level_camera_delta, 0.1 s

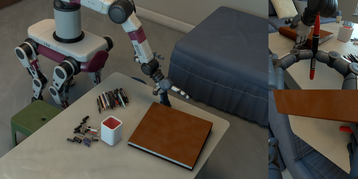R 296 1167 1426, 64 66 -39, -57 75 33, 126, tips 0 -76 145, 23 72 147, 0 76 146, -23 74 147. L 138 1090 1668, 19 0 -98, -98 0 -19, 3, tips 0 13 129, 23 -89 140, 0 -8 132, -23 -77 145. Camera 1240, 4 61 79, 100 -6 0

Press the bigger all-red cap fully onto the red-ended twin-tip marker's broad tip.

R481503511504501506499t500500500i500506497m500496501r500500500 L500500500500500500497t500491493i500499499m500514492r500500500
